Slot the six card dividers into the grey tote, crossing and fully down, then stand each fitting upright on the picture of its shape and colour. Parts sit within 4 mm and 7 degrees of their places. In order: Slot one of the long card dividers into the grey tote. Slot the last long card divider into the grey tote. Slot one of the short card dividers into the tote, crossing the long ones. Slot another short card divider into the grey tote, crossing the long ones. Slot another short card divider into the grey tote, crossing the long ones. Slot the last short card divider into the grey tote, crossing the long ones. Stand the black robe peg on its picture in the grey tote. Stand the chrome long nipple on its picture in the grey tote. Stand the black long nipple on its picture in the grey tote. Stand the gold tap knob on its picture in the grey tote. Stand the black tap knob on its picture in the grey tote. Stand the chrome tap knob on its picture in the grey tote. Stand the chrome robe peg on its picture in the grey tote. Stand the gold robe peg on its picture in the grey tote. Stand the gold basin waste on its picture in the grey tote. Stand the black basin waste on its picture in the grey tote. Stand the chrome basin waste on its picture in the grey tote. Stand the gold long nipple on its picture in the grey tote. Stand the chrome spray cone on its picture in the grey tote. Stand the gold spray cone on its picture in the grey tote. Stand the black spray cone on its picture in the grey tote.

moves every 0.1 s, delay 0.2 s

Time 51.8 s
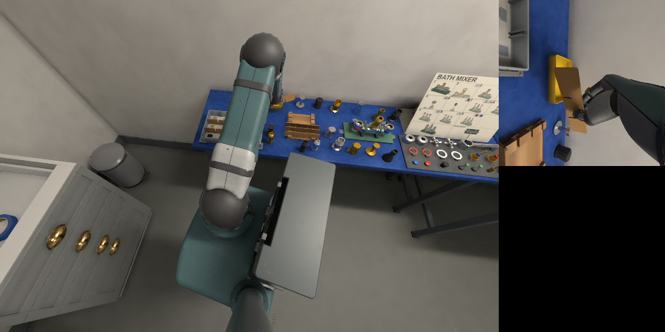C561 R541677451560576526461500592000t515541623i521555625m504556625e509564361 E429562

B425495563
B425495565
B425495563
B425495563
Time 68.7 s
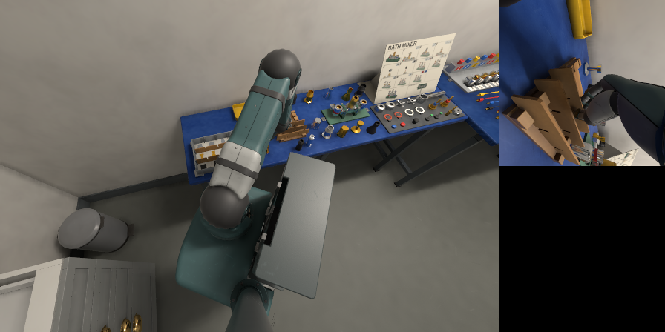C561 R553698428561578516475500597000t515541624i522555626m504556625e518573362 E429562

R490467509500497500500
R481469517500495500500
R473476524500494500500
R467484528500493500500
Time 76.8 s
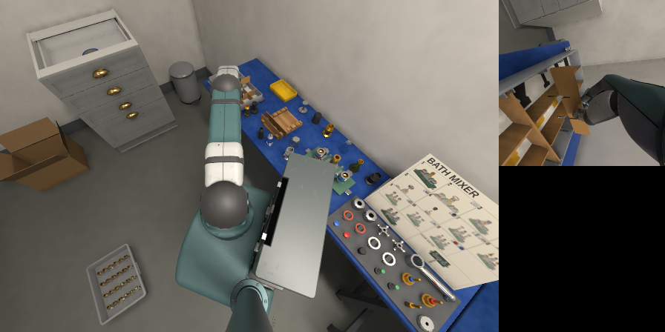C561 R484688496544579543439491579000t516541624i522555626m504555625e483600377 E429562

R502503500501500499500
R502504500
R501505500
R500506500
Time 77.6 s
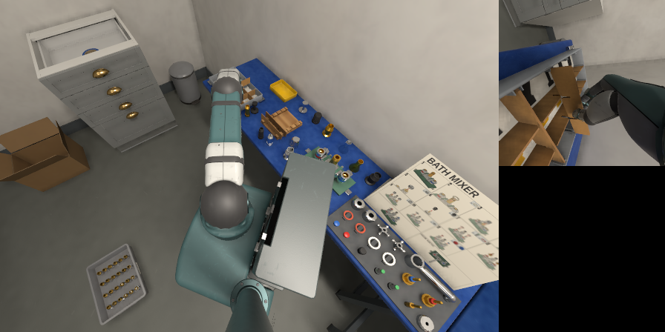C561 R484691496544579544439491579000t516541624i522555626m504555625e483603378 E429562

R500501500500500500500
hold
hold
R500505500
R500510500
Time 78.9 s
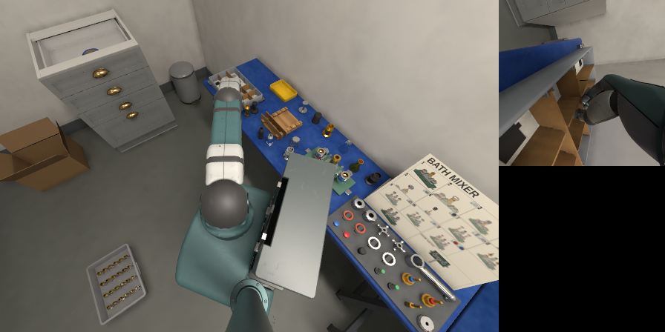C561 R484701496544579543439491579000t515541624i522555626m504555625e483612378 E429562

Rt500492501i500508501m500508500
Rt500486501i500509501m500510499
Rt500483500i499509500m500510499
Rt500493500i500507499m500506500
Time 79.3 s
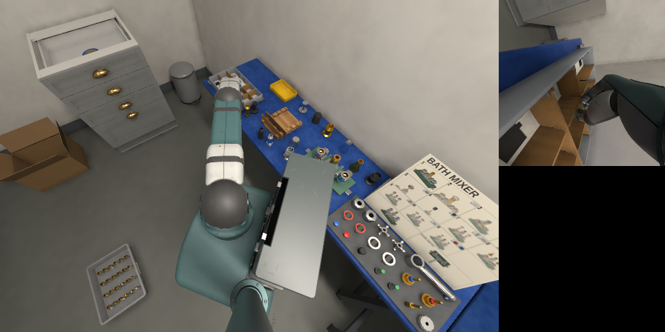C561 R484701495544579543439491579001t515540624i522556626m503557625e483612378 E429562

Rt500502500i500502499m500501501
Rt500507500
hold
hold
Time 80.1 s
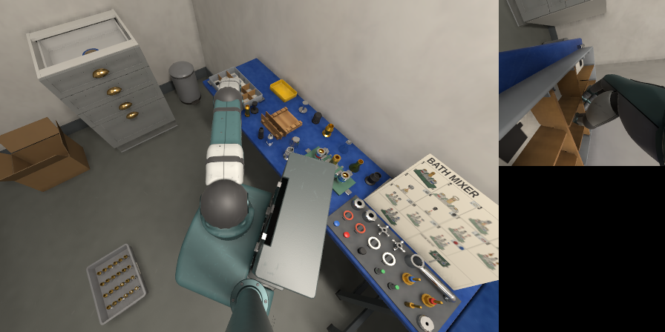C561 R484701495544579543439491579017t515534624i521565626m503565625e483612378 E429562

R513466481
R519471473499502499500
R524478466499502498500
R528486461499503498500
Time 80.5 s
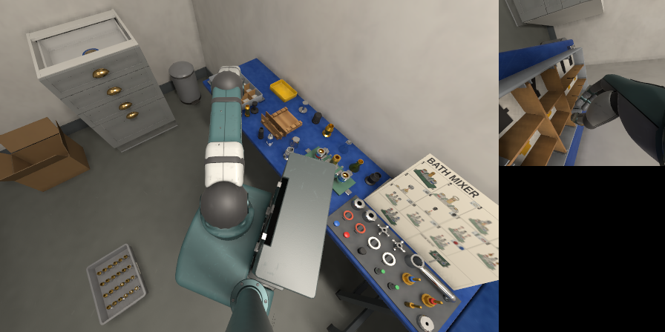C561 R487689491545578543439492579017t515534624i521565626m503565625e484595377 E429562

R530492459498503498500
R531497458498503498500
R532500457498504498500
R532501456498504498500
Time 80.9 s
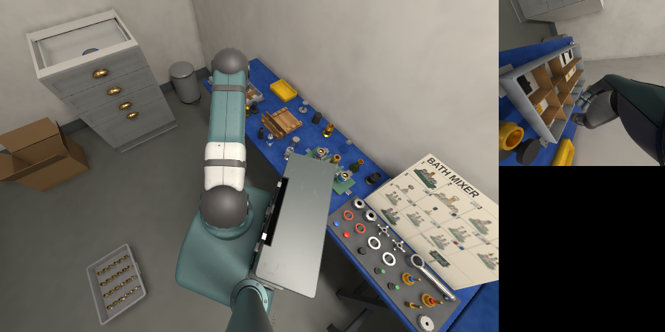C561 R496682477548578541442494581017t515534624i521565626m503565625e488576372 E429562

R532501457498504497500
R530501461499504498500
R526501465499504498500
R521501473499503498500
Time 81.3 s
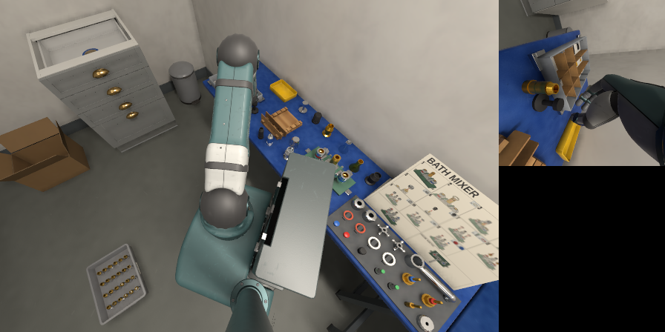C561 R508681459553577537446497584017t515534624i521565626m503565625e494566366 E429562

R514500482499502499500
R508500491
hold
R502500500
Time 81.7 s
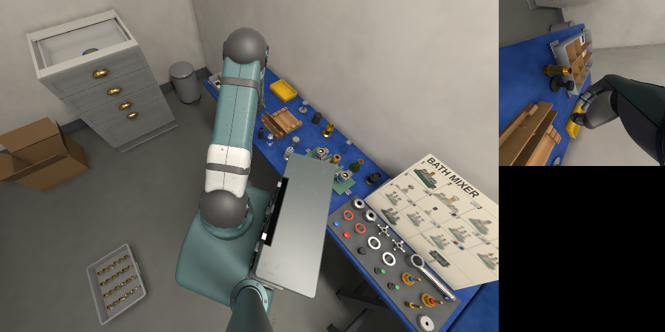C561 R518681445556576533450499587017t515534624i521565626m503565625e498562363 E429562

hold
hold
hold
B501500499
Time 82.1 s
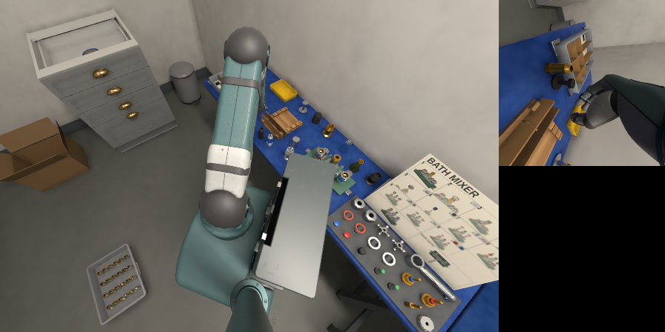C561 R519682444557576533450500587017t515534624i521565626m503565625e498562363 E429562

B505500495
B512500489
B519500483
B524500478
R500500500 B530499472
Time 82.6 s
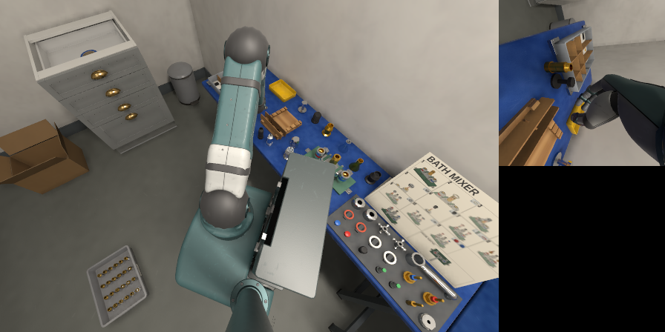C561 R519681444557576533450500587017t515534624i521565626m503565625e498561363 E429562

B536499466
R500500500500500500500 B541499462
B546498458
B551498452
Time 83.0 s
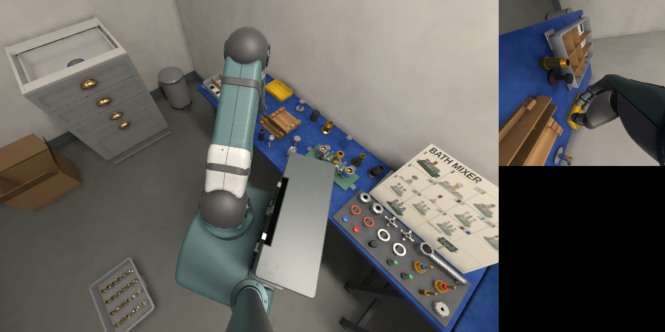C561 R519681444557576533450500587017t515534624i521565626m503565625e498561363 E429562

B555497448
B559497444
R501500500 B563497440
B566496438
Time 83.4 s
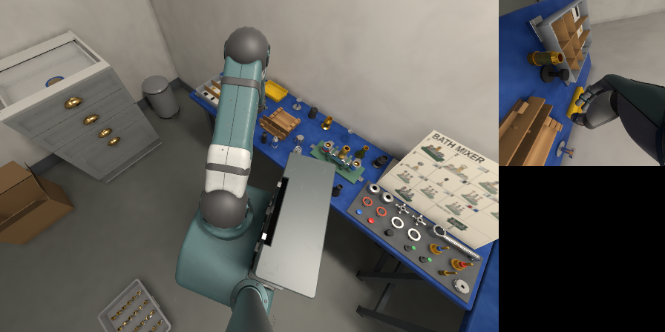C561 R519681444557576533450500587017t515534624i521565626m503565625e497561364 E429562

B569496434
B572496433
B573495432
B574495429
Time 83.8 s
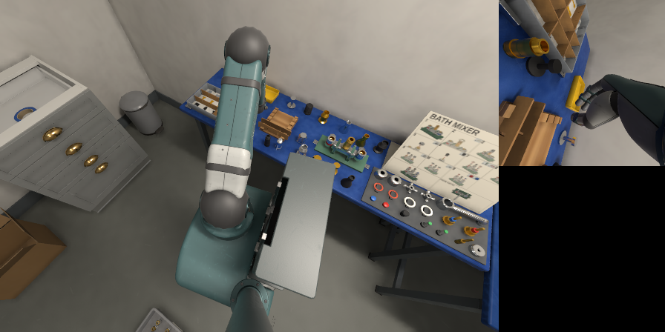C561 R520681444557576532451500587017t515534624i521565626m503565625e497561364 E429562

B574495430
B575495430
B575495429
B574495431
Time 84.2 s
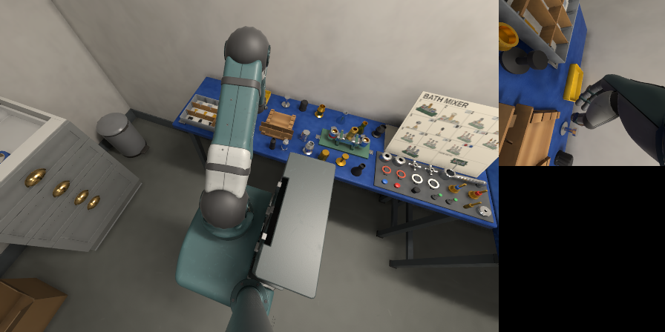C561 R520681444557576532451500587017t515534624i521565626m503565625e498561363 E429562

B573495432
B571495434
B568495437
B564496440
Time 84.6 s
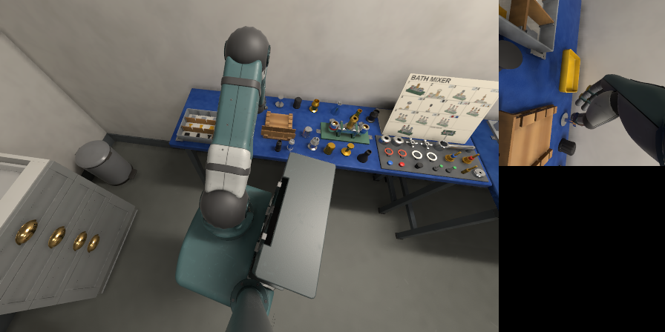C561 R520681444557576532451500587017t515534624i521565626m503565625e499561363 E429562

B561496444
B558496446
B554497450
B549497456
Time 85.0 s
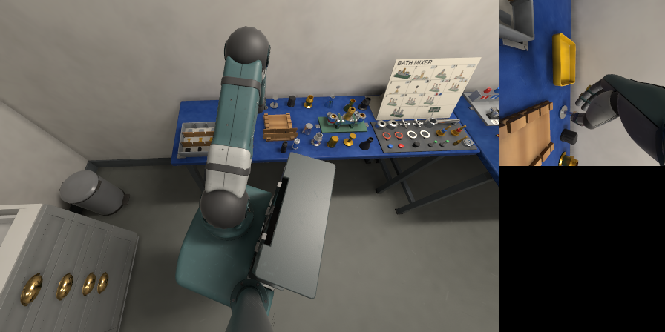C561 R520681444557576532451500587017t515534624i521565626m503565625e499561363 E429562

R500500500 B544497461
B538498466
B533498473
B527499478
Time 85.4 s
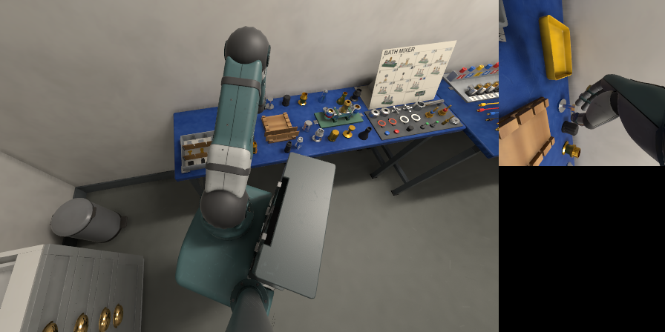C561 R520682444557576532451500587017t515534624i521565626m503565625e498561363 E429562

B522499484
R499500500 B516499490
B510499493
hold
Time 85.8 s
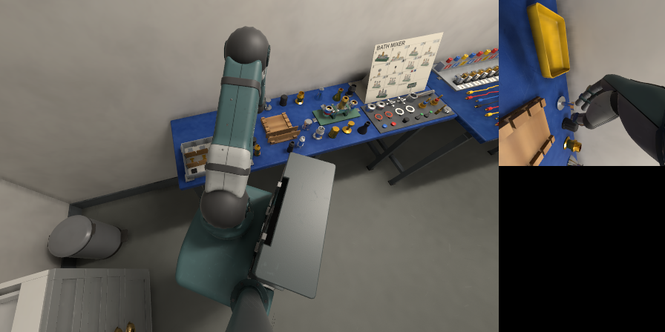C561 R520682444557576532450500587017t515534624i521565626m503565625e498562363 E429562

hold
hold
hold
hold
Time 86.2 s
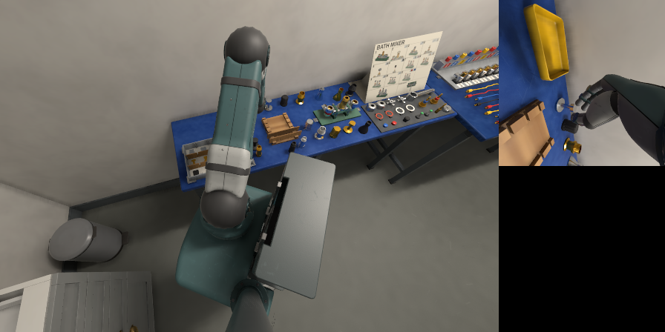C561 R519682444557576533450500587017t515534624i521565626m503565625e498562363 E429562

hold
hold
hold
hold
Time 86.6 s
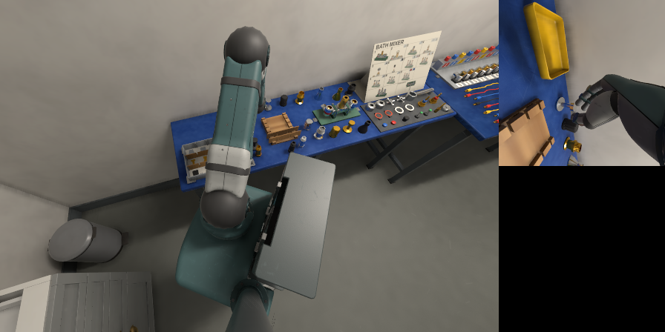C561 R519682444557576533450500587017t515534624i521565626m503565625e498562363 E429562

R510500490500502500500 B500500500
R520500480500504500500
R530500471500506499500
R535501466500508499500
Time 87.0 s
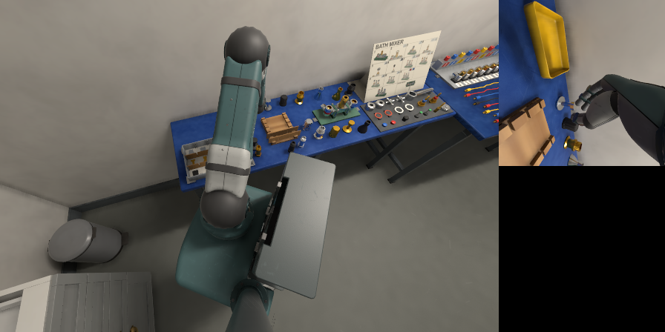C561 R521682443557576532451500587017t515534624i521565626m503565625e499561362 E429562

R537503464500509499500
R536506466500508499500
R533511469500508499500
R528516473500507499500
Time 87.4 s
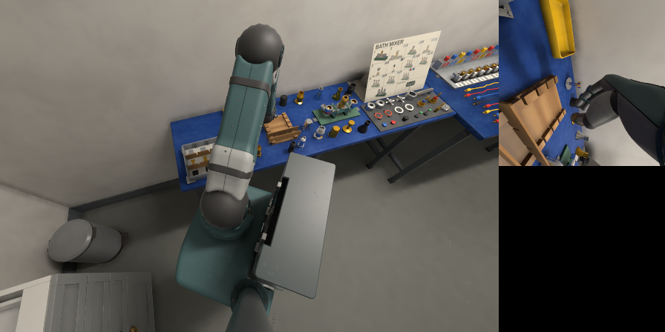C561 R534682429561575526461500592017t515534624i521565626m503565625e506558358 E429562

R519518483500505499500
R510517491
R504510497500501500500
hold
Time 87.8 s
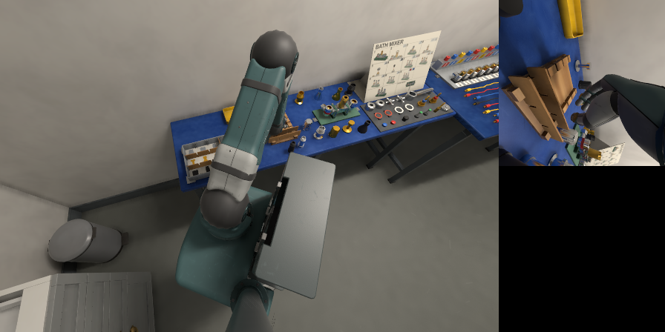C561 R545688418563575521469500595017t515534624i521565626m503565625e513562358 E429562

hold
hold
R497505501499500502500
R494510501499501503500
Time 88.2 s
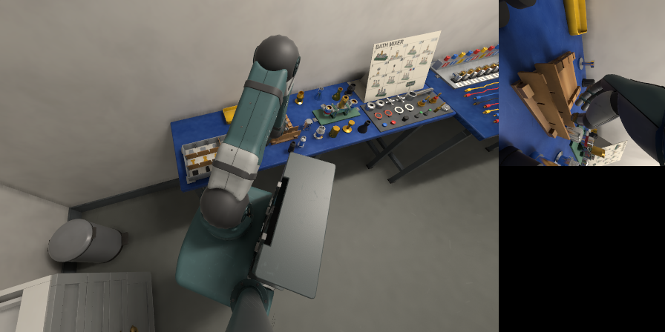C561 R546691417564575520470500595017t515534624i521565626m503565625e514564359 E429562

R495513500
R497514499500500501500
R499514500
R499512500
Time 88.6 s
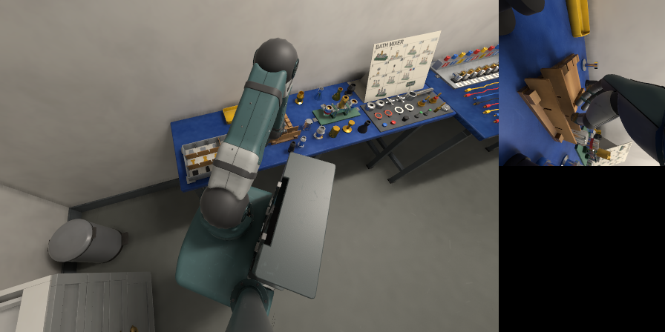C561 R544694417562576519471500596017t515534624i521565626m503565625e514566360 E429562

R500507500
hold
R500500500
hold
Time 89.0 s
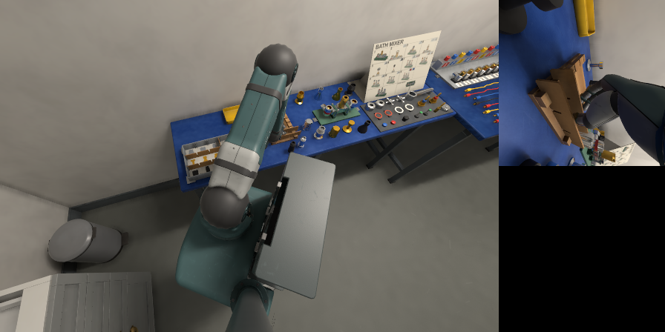C561 R544699417561577519471500596017t515534624i521565626m503565625e515570362 E429562

Rt500508500i500493500m501493501
Ri500491500m501490501
Ri500491500
Rm500496499
Rt500502499m500498499
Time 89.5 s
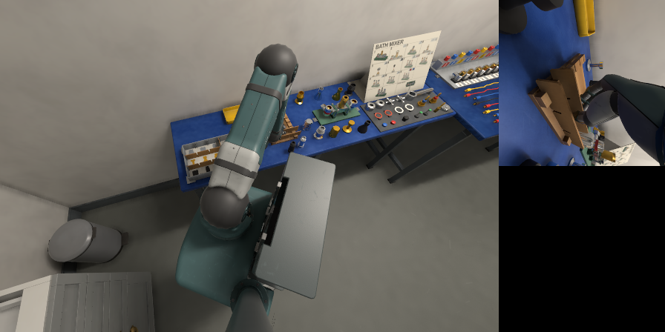C561 R544699417561577519471500596006t515539624i521560626m504560626e515570363 E429562

Rt500503498i499498499m499497498
Rt500504497i499497498
Ri499496498m500496498
Rt501505498i500495499
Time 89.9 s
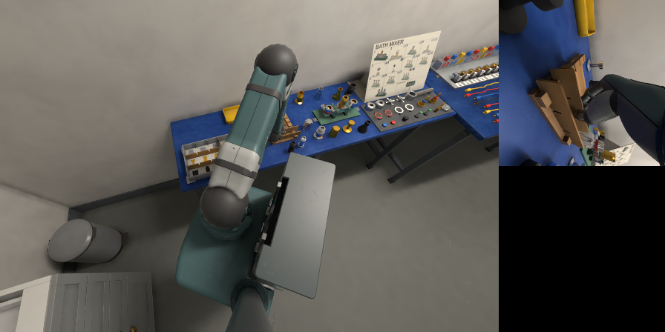C561 R544699417561577519471500596001t515540624i521555626m504556625e515570363 E429562

Rt501507498m501497499
hold
hold
hold
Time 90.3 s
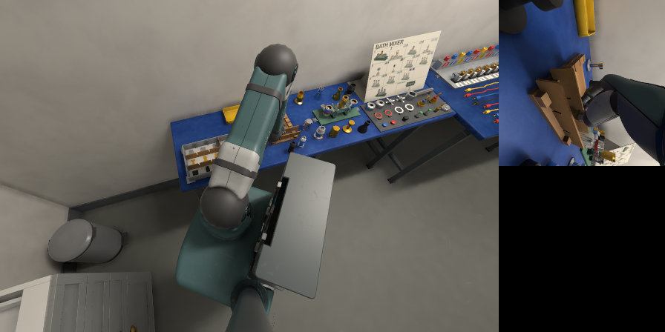C561 R544699417561577519471500596000t515540623i521554625m504555625e515570363 E429562

R500492500
R500482500
R499473500
R498468503
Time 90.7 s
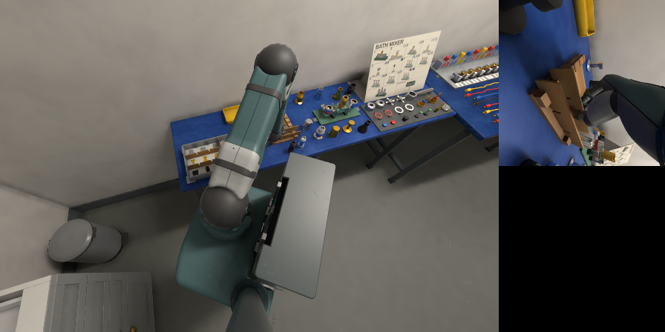C561 R544698417561577519471500596000t515540623i521554626m504555625e515569362 E429562

R493467512500498500500
R486469522499496500500
R480476530499494500500
R476484536500493500500
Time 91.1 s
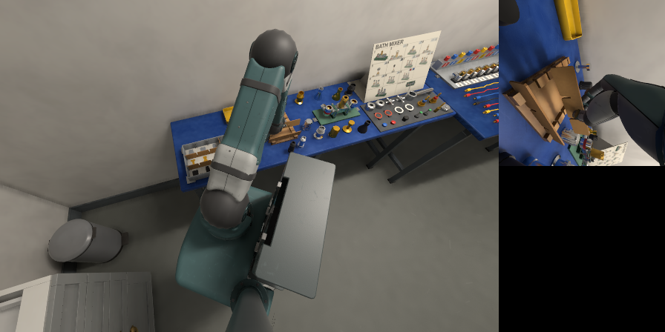C561 R543687418561577519470500596000t515540623i521554626m504555625e511559357 E429562

R475492537500493500500
R476496534500494500500
R480499526500495500500
R486499518
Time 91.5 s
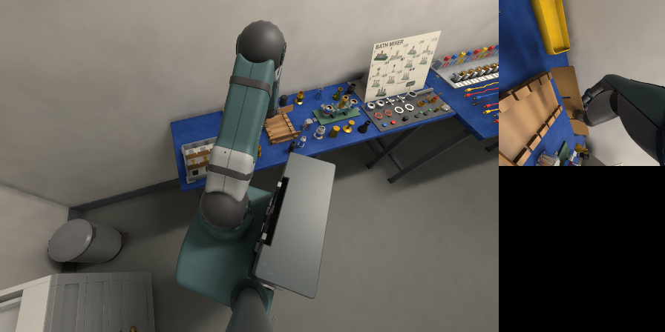C561 R534678434559577525461500592000t515540623i521554626m504555625e505556357 E429562

R492500510501499500500
hold
R499500500500500500500
hold
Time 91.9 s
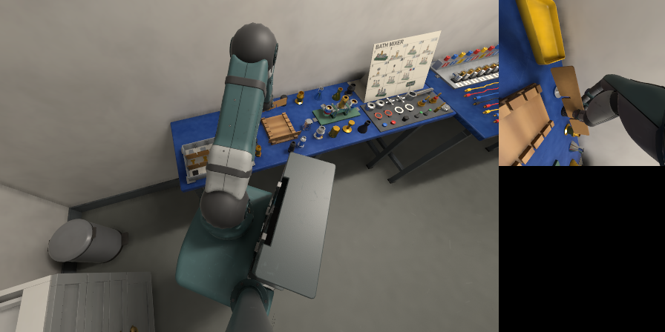C561 R528678442558577528456500590000t515540623i521554626m504555625e502559360 E429562

hold
hold
B497500503
B491500509
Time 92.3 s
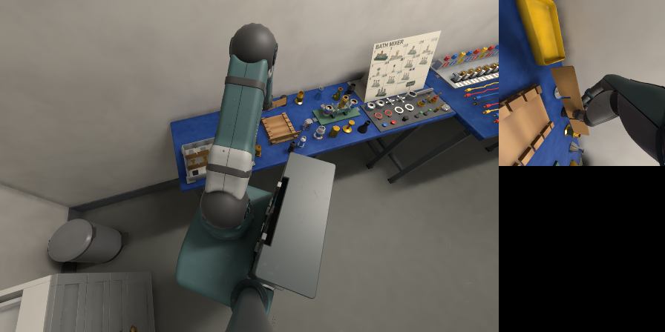C561 R528678442557577528456500590000t515540623i521554626m504555625e502559360 E429562

B484500517
B477500523
R499500500 B470499529
B464499535
